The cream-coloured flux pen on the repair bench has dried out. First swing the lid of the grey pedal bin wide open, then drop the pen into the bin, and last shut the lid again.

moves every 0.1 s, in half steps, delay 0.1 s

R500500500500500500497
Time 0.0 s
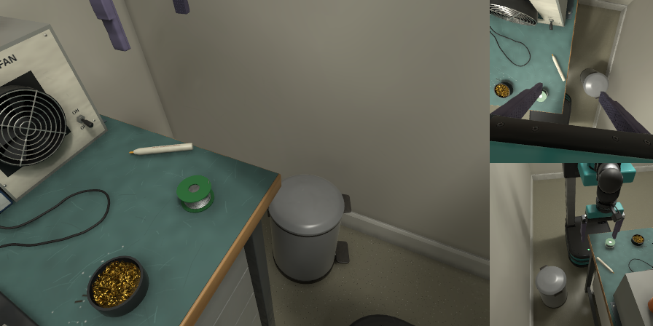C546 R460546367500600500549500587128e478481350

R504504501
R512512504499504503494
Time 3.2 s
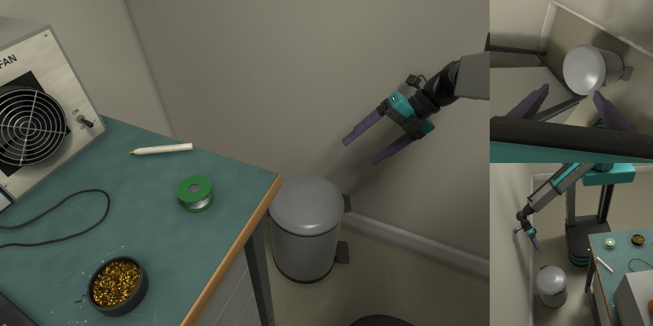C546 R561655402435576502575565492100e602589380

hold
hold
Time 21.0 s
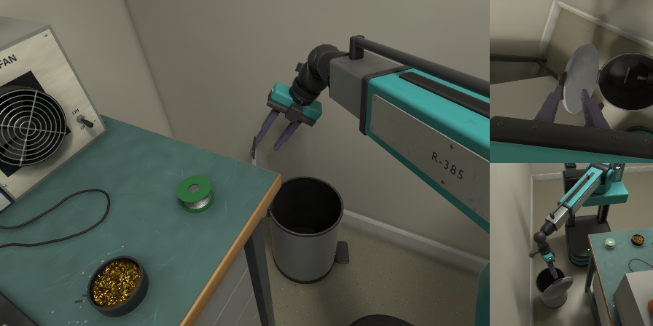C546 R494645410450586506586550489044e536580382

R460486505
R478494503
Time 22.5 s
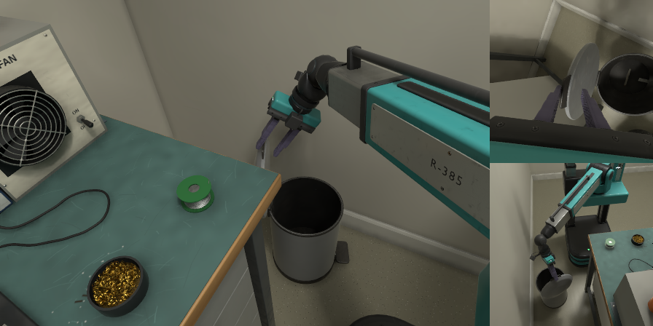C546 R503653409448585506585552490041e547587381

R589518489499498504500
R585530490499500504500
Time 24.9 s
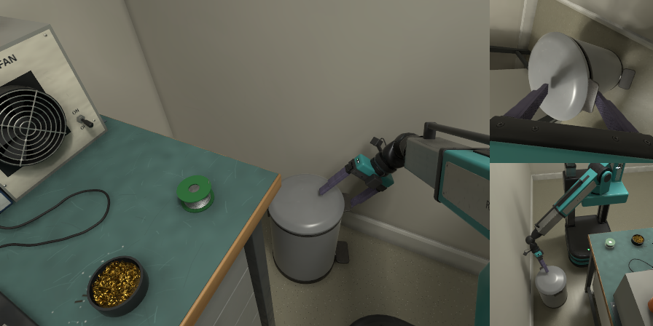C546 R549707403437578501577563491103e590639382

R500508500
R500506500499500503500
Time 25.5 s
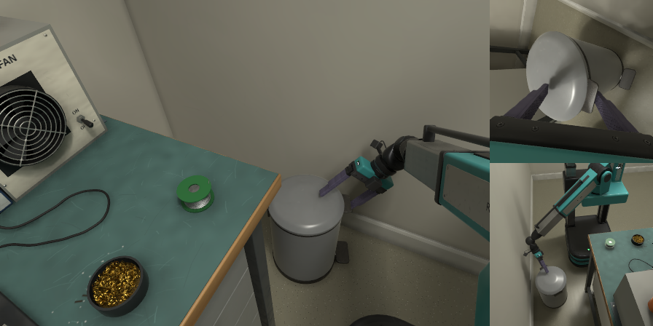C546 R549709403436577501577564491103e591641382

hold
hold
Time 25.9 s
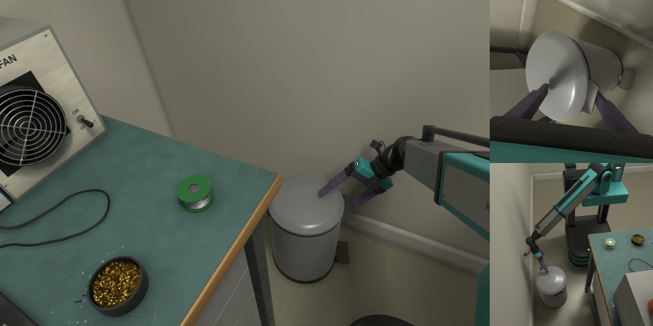C546 R550709403436577501577564491103e591641382

R532470495
R534446495
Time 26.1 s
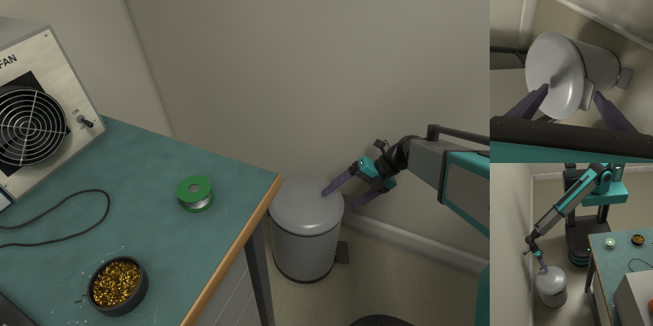C546 R553706403436577501577564491104e594639381

R525420498
R510408499
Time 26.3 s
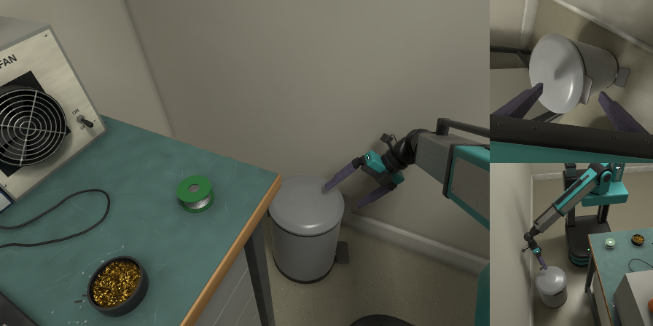C546 R556698403436577501577564491128e597632381

R502408499
R499418498
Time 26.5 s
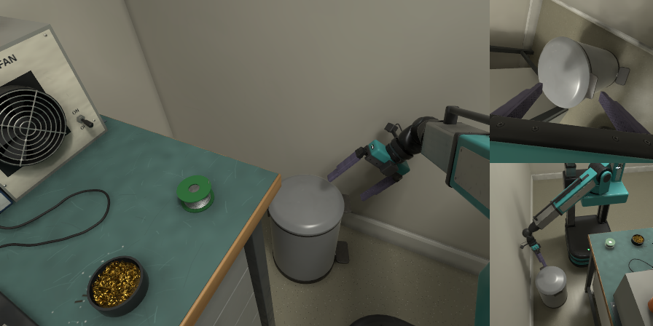C546 R557688402436577501577563491128e597623380

R498440501
R498464501
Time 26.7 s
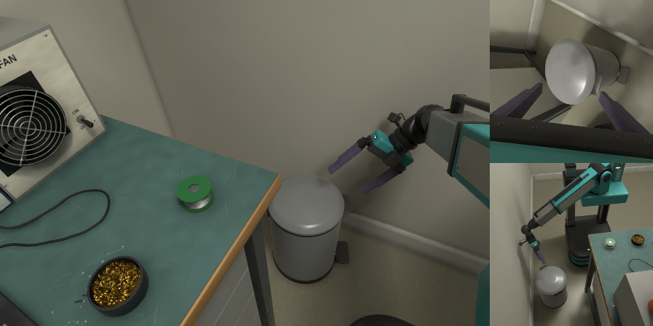C546 R556680402437577501577563491128e597616379

R498484501
R500496500
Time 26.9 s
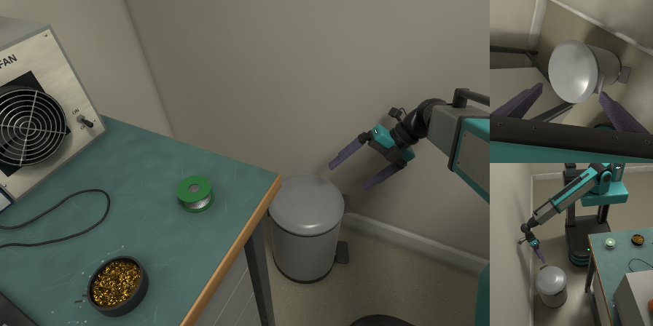C546 R556679402437577501577563491128e597615379

hold
hold
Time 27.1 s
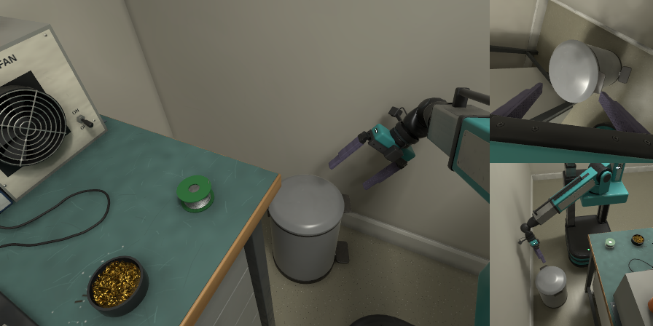C546 R556679402436577501577563491128e597615379

hold
hold
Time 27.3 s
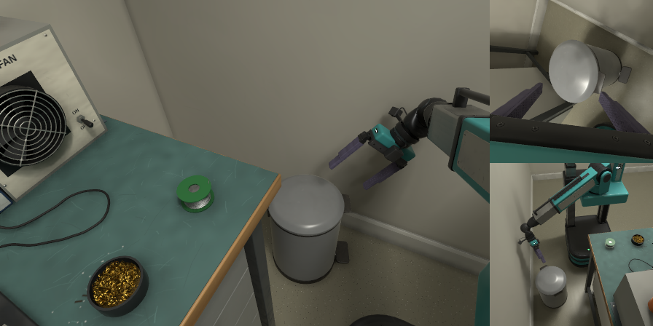C546 R556679402436577501577564491128e597615379

hold
hold
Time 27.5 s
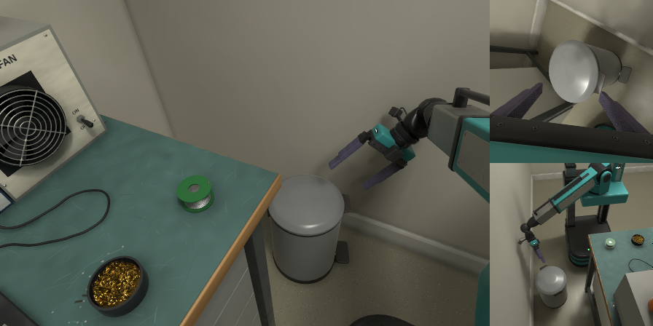C546 R556679402436577501577564491128e597615379

hold
hold
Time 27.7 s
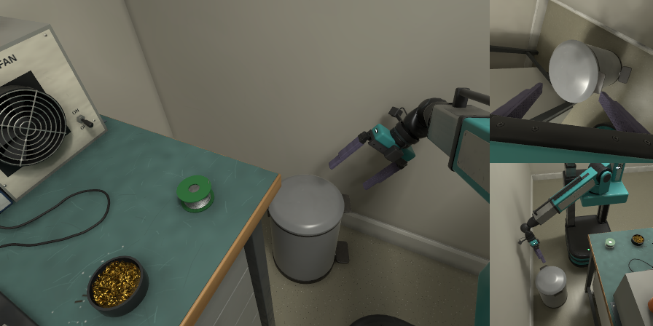C546 R556679402436577501577564491128e597615379

hold
hold
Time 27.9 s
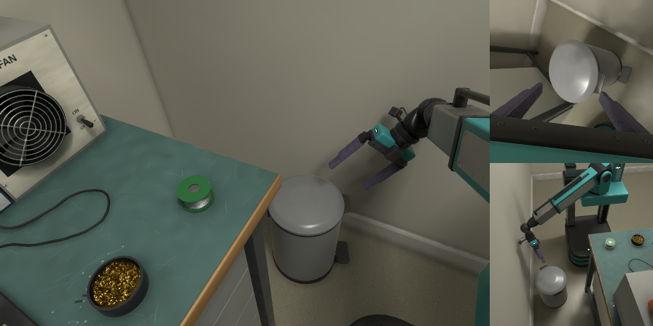C546 R556679402436577501577564491128e597615379

done
